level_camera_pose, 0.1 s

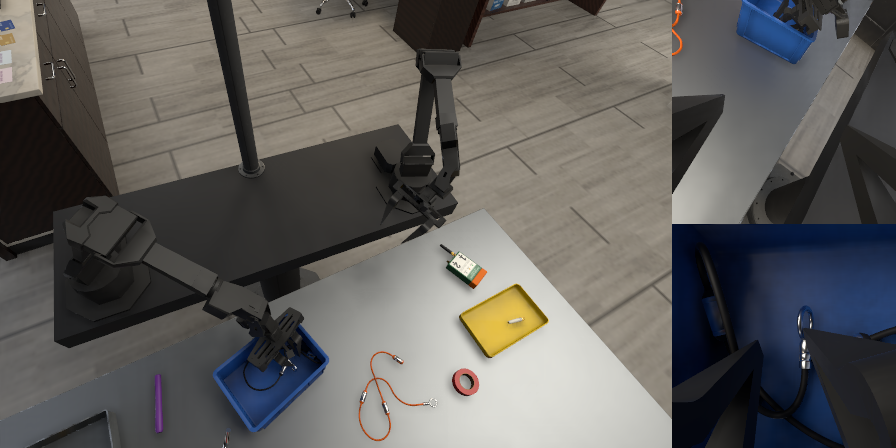R -46 901 204, 36 90 -25, -57 -1 -82, 24. L 192 717 466, -64 53 -56, -74 -20 65, 66. Camera 1750, 6 83 56, 100 -7 0
R488725301536590475443499418024 L548679367436553444426480565066

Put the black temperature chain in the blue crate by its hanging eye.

hold
